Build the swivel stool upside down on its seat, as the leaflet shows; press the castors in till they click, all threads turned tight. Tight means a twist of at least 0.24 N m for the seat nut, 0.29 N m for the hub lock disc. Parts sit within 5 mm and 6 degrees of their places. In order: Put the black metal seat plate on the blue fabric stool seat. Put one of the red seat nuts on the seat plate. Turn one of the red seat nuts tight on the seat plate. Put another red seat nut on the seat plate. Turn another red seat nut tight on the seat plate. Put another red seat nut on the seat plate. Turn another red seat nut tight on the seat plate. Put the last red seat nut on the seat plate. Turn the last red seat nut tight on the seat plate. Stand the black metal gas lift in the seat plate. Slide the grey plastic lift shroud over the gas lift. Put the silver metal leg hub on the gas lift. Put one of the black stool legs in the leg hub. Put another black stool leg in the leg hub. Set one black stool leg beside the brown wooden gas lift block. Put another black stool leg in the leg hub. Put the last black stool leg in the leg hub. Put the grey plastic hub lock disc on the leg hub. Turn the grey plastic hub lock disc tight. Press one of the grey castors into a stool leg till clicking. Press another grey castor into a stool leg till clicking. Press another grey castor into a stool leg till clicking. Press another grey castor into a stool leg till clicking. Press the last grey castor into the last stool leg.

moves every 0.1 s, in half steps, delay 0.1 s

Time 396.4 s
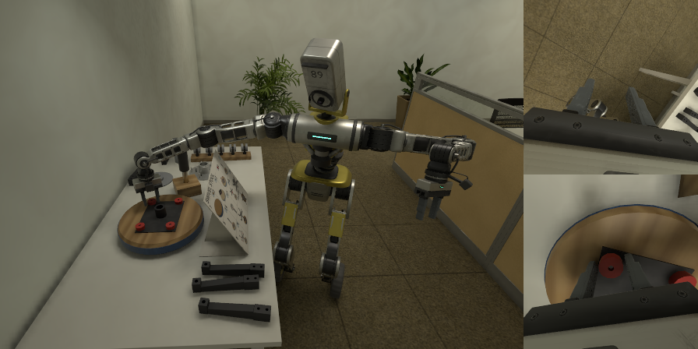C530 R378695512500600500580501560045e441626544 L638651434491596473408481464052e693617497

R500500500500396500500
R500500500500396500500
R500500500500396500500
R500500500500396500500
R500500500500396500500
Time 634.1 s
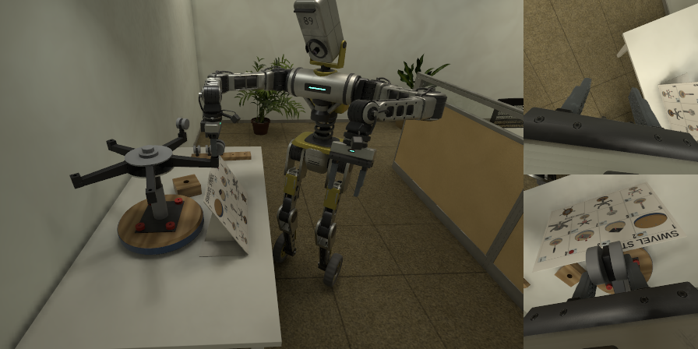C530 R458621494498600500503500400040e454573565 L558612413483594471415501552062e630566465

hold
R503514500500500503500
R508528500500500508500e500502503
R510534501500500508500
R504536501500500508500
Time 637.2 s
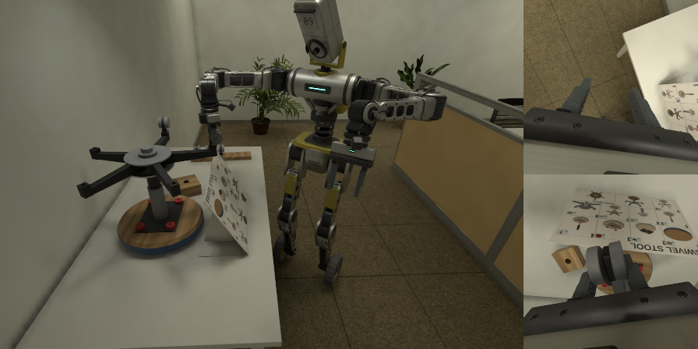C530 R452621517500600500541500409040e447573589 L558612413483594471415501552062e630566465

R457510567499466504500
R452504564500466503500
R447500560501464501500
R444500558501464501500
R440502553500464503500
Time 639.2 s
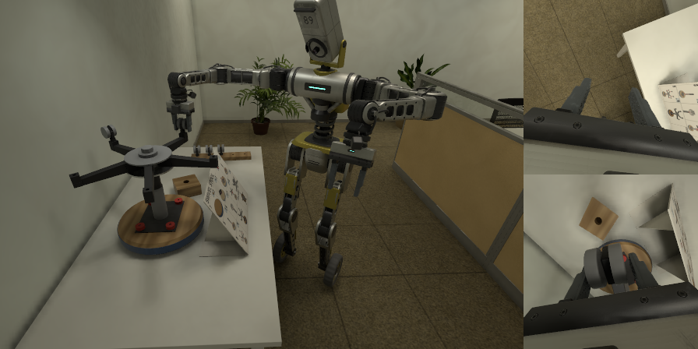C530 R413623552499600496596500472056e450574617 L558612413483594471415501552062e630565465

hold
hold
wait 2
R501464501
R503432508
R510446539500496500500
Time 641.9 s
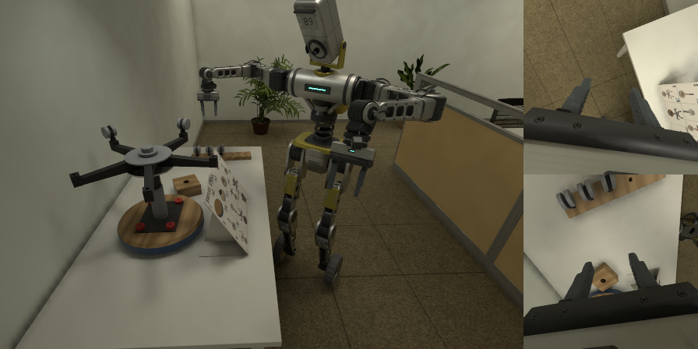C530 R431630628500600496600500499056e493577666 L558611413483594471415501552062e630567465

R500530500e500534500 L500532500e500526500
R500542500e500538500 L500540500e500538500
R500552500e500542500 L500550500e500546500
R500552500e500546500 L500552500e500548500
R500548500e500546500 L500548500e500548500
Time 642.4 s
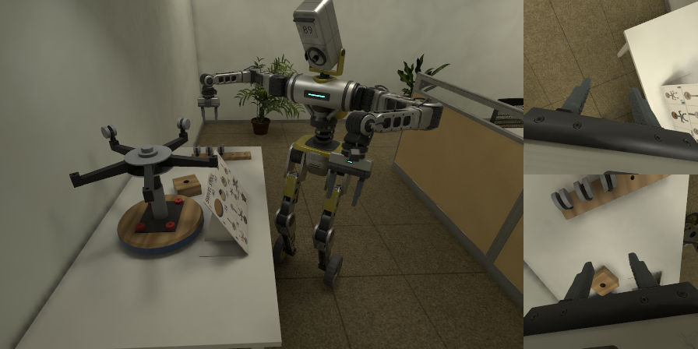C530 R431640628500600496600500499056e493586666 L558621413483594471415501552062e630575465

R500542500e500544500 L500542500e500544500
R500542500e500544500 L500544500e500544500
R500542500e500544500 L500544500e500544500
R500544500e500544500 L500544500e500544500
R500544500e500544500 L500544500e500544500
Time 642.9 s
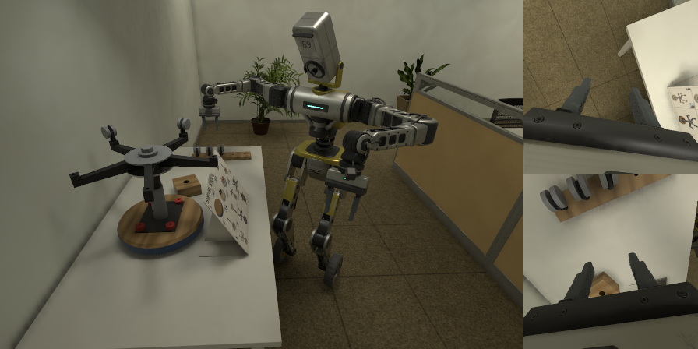C530 R431653628500600496600500499056e493598666 L558634413483594471415501552062e630587465

R500544500e500544500 L500544500e500544500
R500544500e500544500 L500542500e500544500
R500542500e500544500 L500542500e500542500
R500540500e500542500 L500540500e500540500
R500532500e500540500 L500532500e500536500
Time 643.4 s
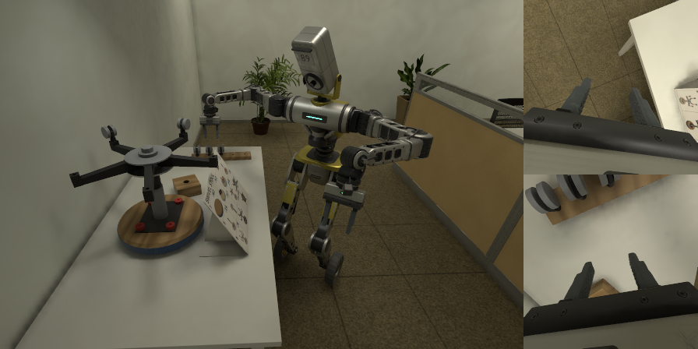C530 R431665628500600496600500499056e493610666 L558646413483594471415501552062e630599465

R500520500e500532500 L500520500e500528500
Re500514500 Le497512500
hold
hold
hold
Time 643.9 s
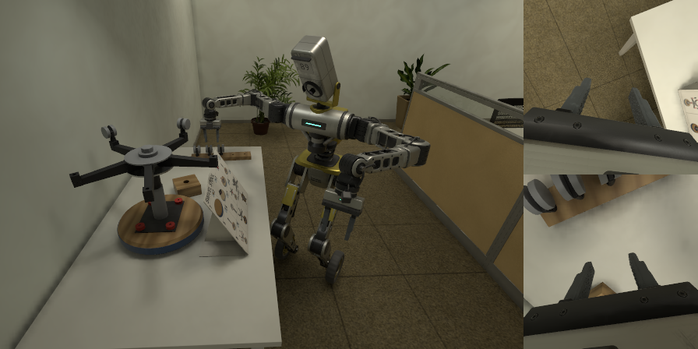C530 R431669628500600496600500499056e493617666 L558651413483594471415501552062e630605465

hold
R507506537500496500500
R517508573500492500500
R522510588500490500500
R521510587500490500500e546508512
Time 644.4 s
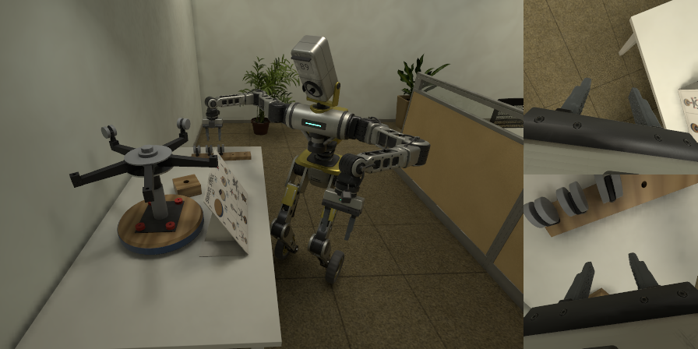C530 R433670638500600496600500503056e498616668 L558651413483594471415501552062e630605465

R519510586500492500500
R519514580500492500500
R515532563503492500500
R510546542
R505534521500498500500
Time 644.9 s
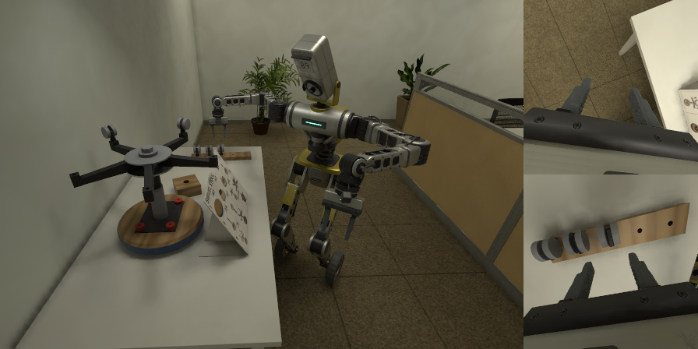C530 R438676659500600496599500511056e508618670 L558651413483594471415501552062e630604465

R502512507
hold
hold
R500538497
R498574496e493532496
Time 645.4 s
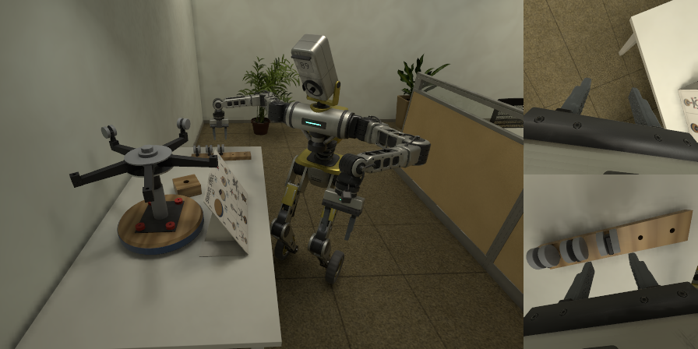C530 R438680660500600496599500512056e509619670 L558651413483594471415501552062e630604465

R498580496
R500568497
R501556499
R500546497
R500526500
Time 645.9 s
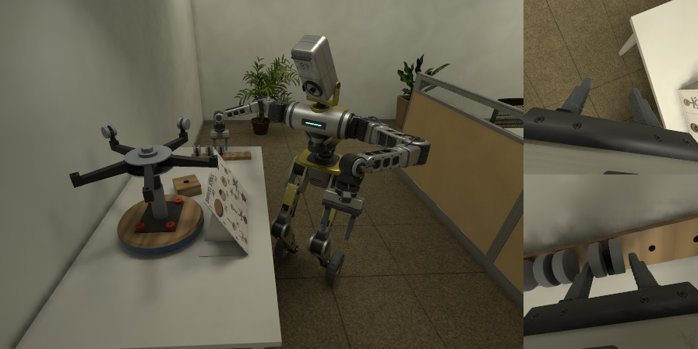C530 R438699659501600496599500512056e507626669 L558651413483594471415501552062e630605465

R500508500
hold
hold
R500500500500500500460
R500500500500500500460
R500500500500500500460
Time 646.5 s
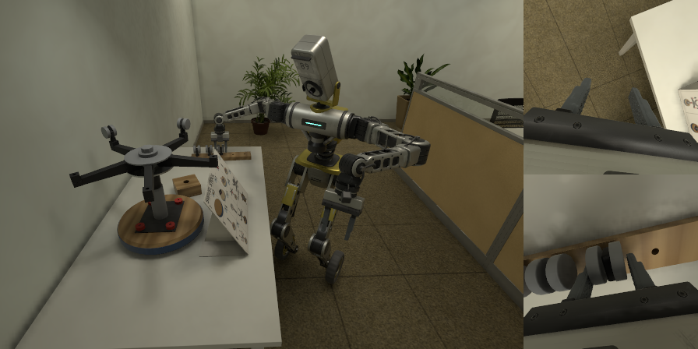C530 R438701659500600496599500512040e507627669 L558651413483594471415501552062e630605465

hold
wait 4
R499462501
R500426497500502500500e513474507
R506414476501512499500e516474506
R509418451501520499500
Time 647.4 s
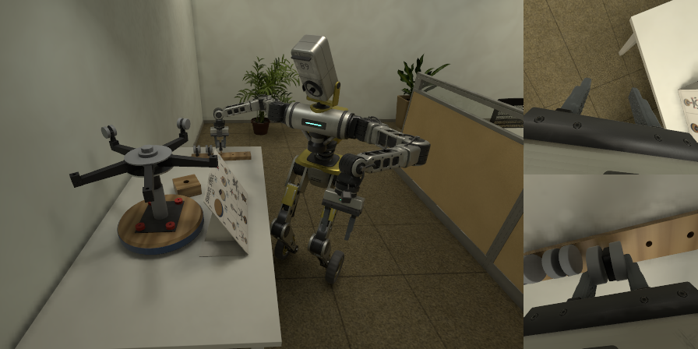C530 R438691659500600496600500510040e508624670 L558651413483594471415501552062e630605465

R513430430500526500500
R516440414500528500500
R517446410500530500500
R516446409499530499500e479492497
R517446410500530497500e466494493
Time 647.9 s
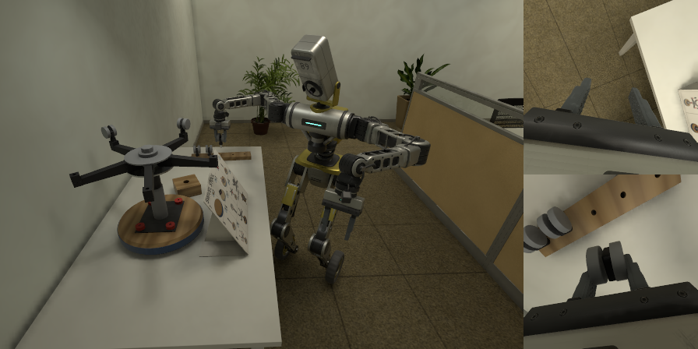C530 R442673637499600497599500484040e508618670 L558651413483594471415501552062e630605465

R517446407500528497500e457492490
R516446409500528500500e450490487
R516446409500530500500e445490482
R516448409499530499500e437486477 Le499498499
R513450406499530499500e432466470 Le499502499
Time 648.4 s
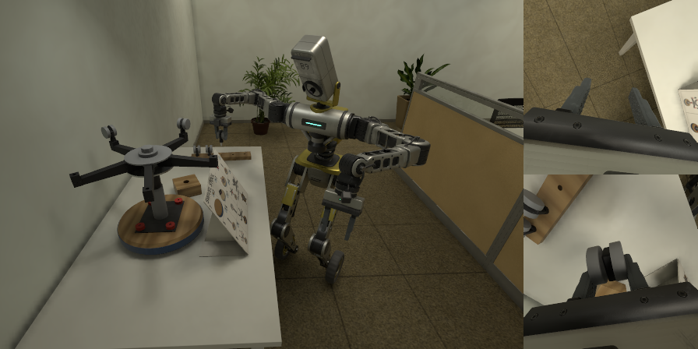C530 R447657612499600498591500458040e496616667 L558650413483594471415501552062e630605465

R513454406500530500500e423472459
R512450405500530500500
R513452406499530499500
R512454405499530499500
R510456403499530499500
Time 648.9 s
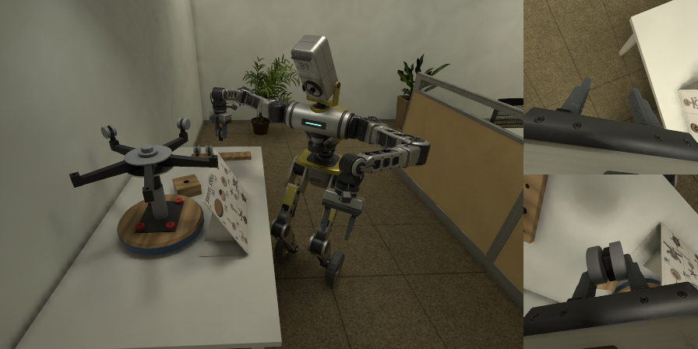C530 R451644586499600498576500435040e475610655 L558651413483594471415501552062e630605465

R509458402499530499500
R509460408501528499500
R508464412500528500500
R506464411500528500500e456484403 Le499500501
R506462408500528500500e468464408
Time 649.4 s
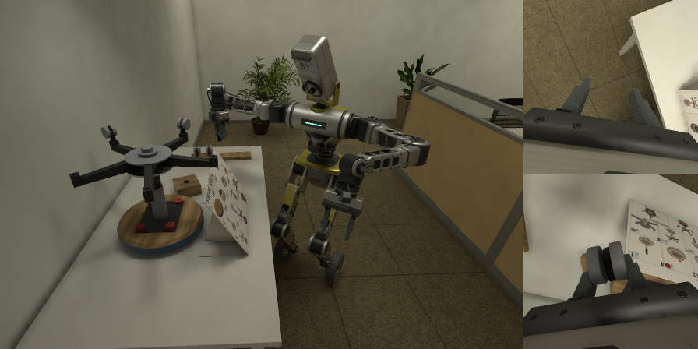C530 R453634561499600498556499417040e454612628 L558651413483594471415501552062e630605465

R506454396500530500500e475450398
R507458398500528500500e484454399
R507464401497528500500e495458408
R507462401497530500500e505448412
R507462401499530499500e516434417
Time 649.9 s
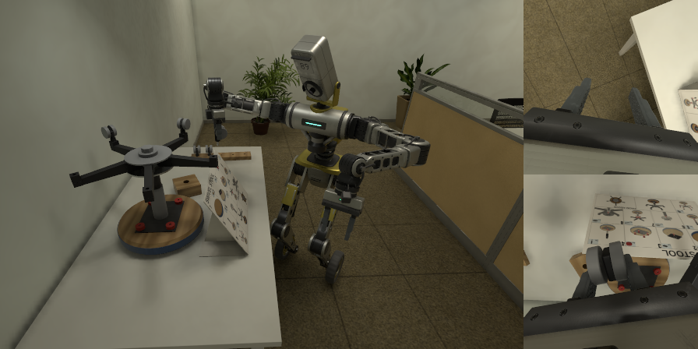C530 R455623534499600499531499405040e448601601 L558651413483594471415501552062e630605465

R506462399499528499500e528426420
R506460399499528501500e539426419
R506460399499530501500e546440412
R504472428497522500500e535466432
R502490469
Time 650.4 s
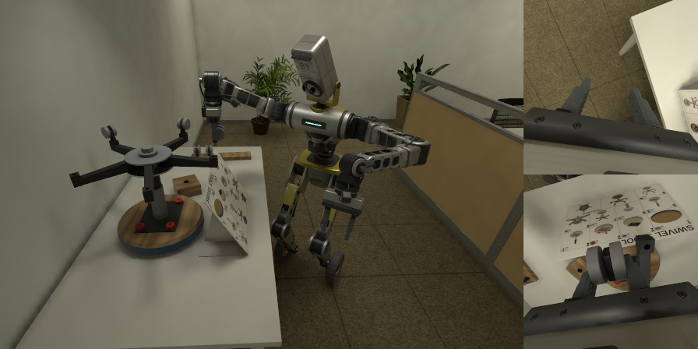C530 R457612507499600499504499400040e457582577 L558651413483594471415501552062e630605465

hold
R500500500
hold
R498500485501502496500
R494500462501504487500
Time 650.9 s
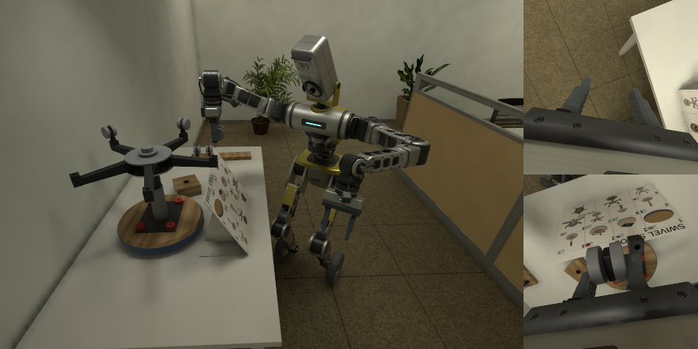C530 R457611505500600498502498400040e459581574 L558651413483594471415501552062e630605465

R495500452501504484500
R497500456499502486500
R497500465500502489500
R496502469501502490500
R499506477500502494500
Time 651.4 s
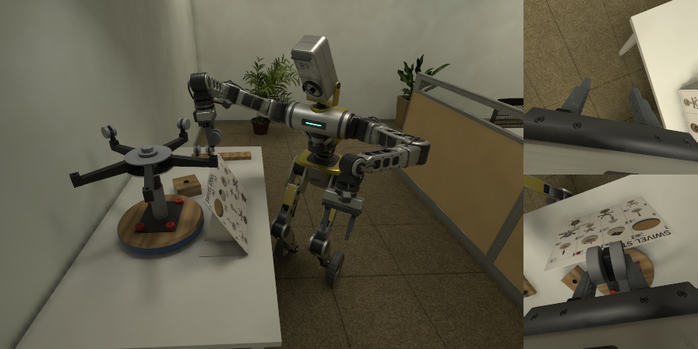C530 R456611494512599499499499400040e465582561 L558651413483594471415501552062e630605465

R501514490500502497500
R500516500499500499500
R500514500
R500512500
R500512500500500503500
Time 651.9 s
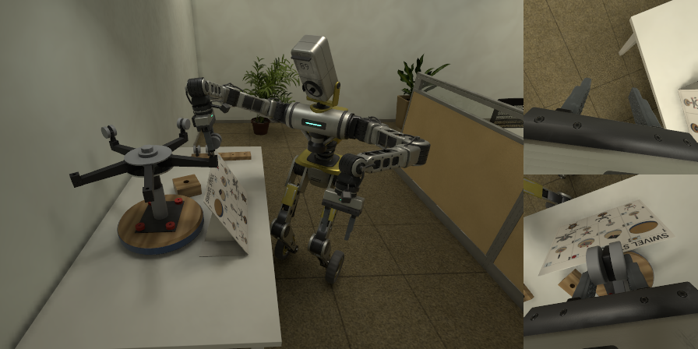C530 R456615491515599498498499400040e466584558 L558651413483594471415501552062e630605465

R503514500502500507500
R503514500500500511500
R503512500499500516500
R503514500499502516500
R506516500502500513500e499492507
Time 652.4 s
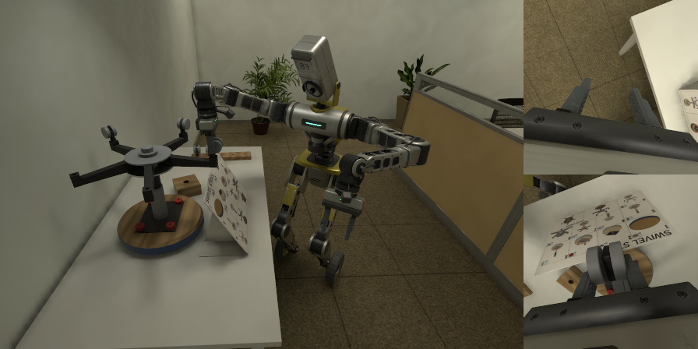C530 R457618491505600498498499400040e464585560 L558651413483594471415501552062e630605465

R508516500505500510500
R507512501503500506500
hold
R499504501
hold
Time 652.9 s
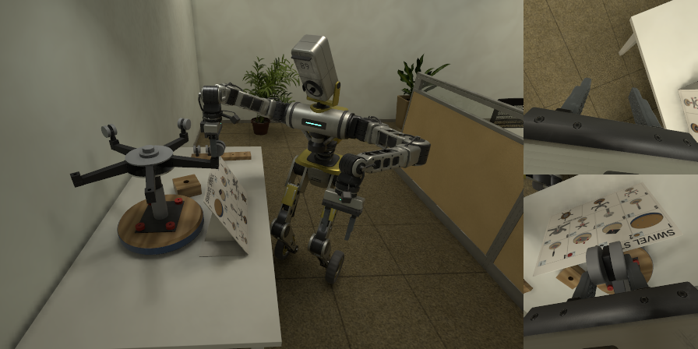C530 R458621491499600500498500400040e464584561 L558651413483594471415501552062e630605465

hold
R500512500503500503500
R503526500502500507500
R506534500500500508500
R507536501502500507500
R501538501503500508500
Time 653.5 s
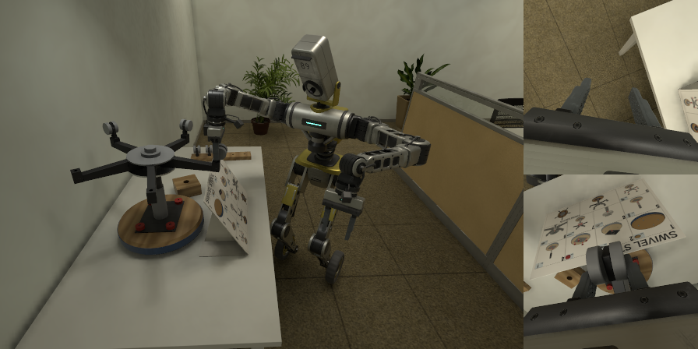C530 R460625491493600499498499400040e463585562 L558651413483594471415501552062e630605465

R499540501503500506500
R497540503503500503500
R496538502
hold
hold
R486510501505502491500
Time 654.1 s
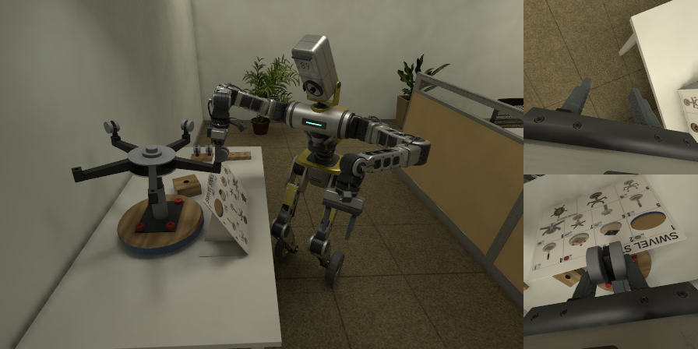C530 R461626491489599498499498400040e462585563 L558651414483594471415501552062e630605465

R476486502505502483500
R472468504505500477500
R475460504503500476500
R482462502501502479500
R485468502501502484500
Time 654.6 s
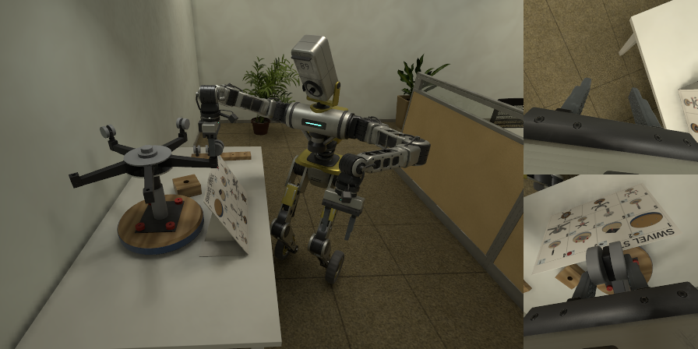C530 R456619491502600500499500400040e464585560 L558651413483594471415501552062e630605465

R494478503
R501490501503500494500
hold
hold
R503506532501486501500e479494538
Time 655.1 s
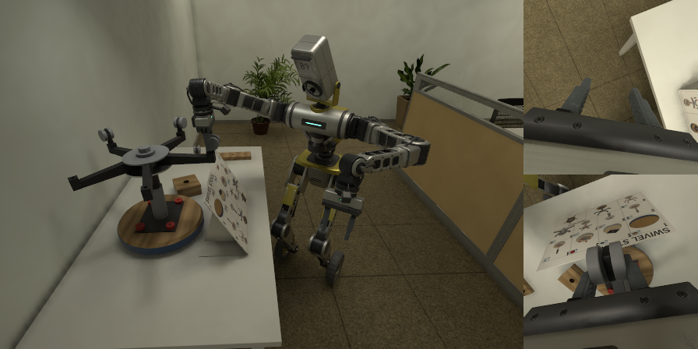C530 R454615491509600500498500400040e466584557 L558651413483594471415501552062e630605465

R503512565502470504500
R500514579500464506500
R496514575500462506500
R490512573500462506500
R486512574500462506500
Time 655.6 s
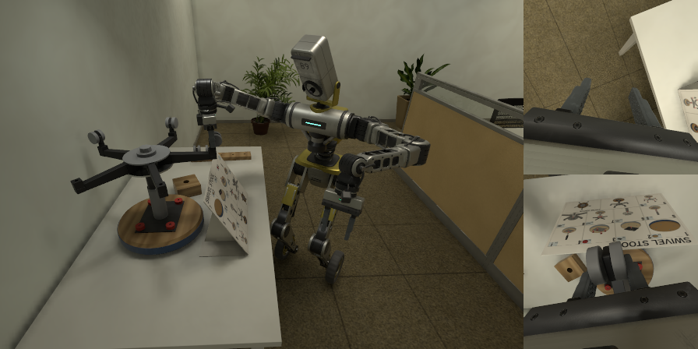C530 R454618506504600501523500403040e457585575 L558651413483594471415501552062e630605465

R479514576499464507500
R473512573499464507500
R463508569499464504500e490514570
R453504566500466503500e494514560
R449502562501466501500
